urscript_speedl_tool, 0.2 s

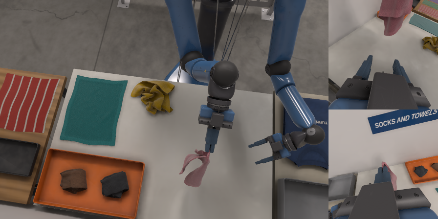R 127 728 121, -15 50 -85, -98 0 18, 3. L 365 1013 141, -78 57 -24, -29 0 96, 60. Base. Camera 2039, -1 95 32, 100 1 0

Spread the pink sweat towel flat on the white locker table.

speedl(in_tool([0.000, 0.000, 0.000, 0.00, 0.00, 0.00]), a=5) # right
rq_move(255) # right
speedl(in_tool([0.000, 0.000, 0.000, 0.00, 0.00, 0.00]), a=5) # left
rq_move(92) # left
set_base([0.000, 0.000, 0.00])
